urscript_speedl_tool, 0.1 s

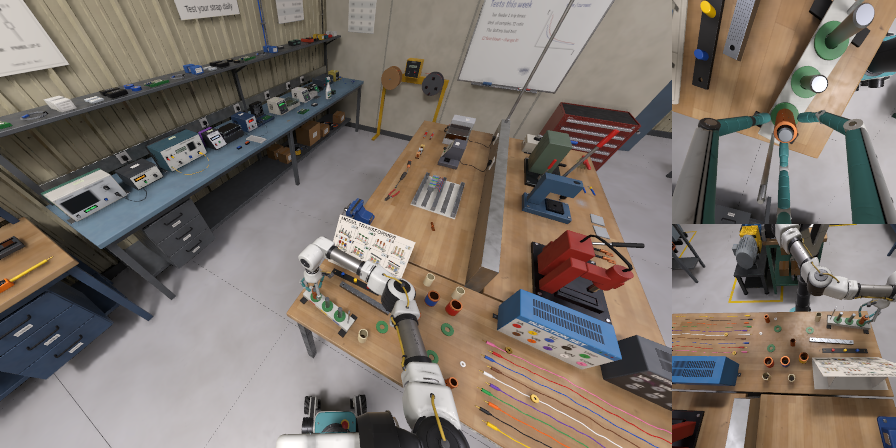R -102 1034 516, 0 100 0, -62 0 -78, 47, tips 0 -30 199, 26 15 199, -26 15 199. Base. Camera 1136, 0 73 68, 100 0 0

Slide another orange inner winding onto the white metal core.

speedl(in_tool([0.045, -0.022, -0.154, 0.00, 0.00, 0.00]), a=5)
rq_move(185)
set_thumb([0.000, 0.000, 0.000])
set_index([0.000, 0.000, 0.000])
set_middle([0.000, 0.000, 0.000])
set_base([0.000, 0.000, 0.00])
